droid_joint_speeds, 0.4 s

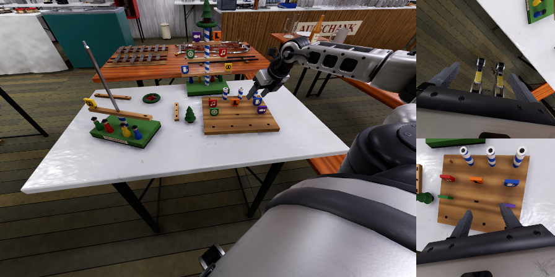R joints 78 93 -81 92 -92 60 15, 436 -553 130, 45 -4 -89, -24 -97 -8, 62. L joints 135 32 -104 96 -51 98 -118, 386 120 354, 0 0 -100, 0 -100 0, 110. Torso joints 315. Base. Head -38 45. Camera 104 -50 451, 56 -43 -71, -61 -79 0

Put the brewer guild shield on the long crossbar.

[-0.06, -0.57, 0.00, -1.02, -0.19, 0.21, 0.20, 0.44, 0.00, 0.00, 0.00, 0.00, 0.00, 0.00, 0.00, 0.00, 0.000, 0.000, 0.000, 0.000, 0.00, 0.00]
